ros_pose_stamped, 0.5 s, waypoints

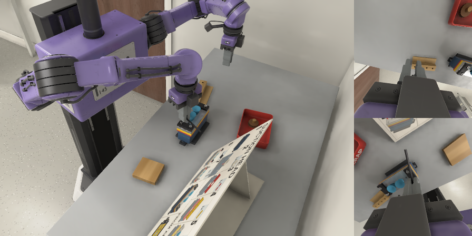R 402 53 126, 0 0 -100, -18 -98 0, 4. L 344 379 147, 0 0 -100, 30 -95 0, 15. Base. Camera 819 -470 808, -45 53 -72, 75 66 1
right_pose: {position: {x: 0.4020, y: 0.0526, z: 0.1262}, orientation: {x: -0.996, y: 0.091, z: 0.000, w: 0.001}}
right_gripper: {position: 0.0045}
left_pose: {position: {x: 0.3437, y: 0.3791, z: 0.1472}, orientation: {x: -0.988, y: -0.152, z: 0.000, w: 0.001}}
left_gripper: {position: 0.0155}
base: {forward: 0.0000, left: 0.0000, turn_left: 0.000}

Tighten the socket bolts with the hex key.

right_pose: {position: {x: 0.4025, y: 0.0522, z: 0.1179}, orientation: {x: -0.996, y: 0.092, z: 0.001, w: 0.002}}
right_gripper: {position: 0.0002}
left_pose: {position: {x: 0.3438, y: 0.3792, z: 0.1474}, orientation: {x: -0.988, y: -0.152, z: 0.001, w: 0.001}}
base: {forward: -0.0001, left: 0.0000, turn_left: 0.000}
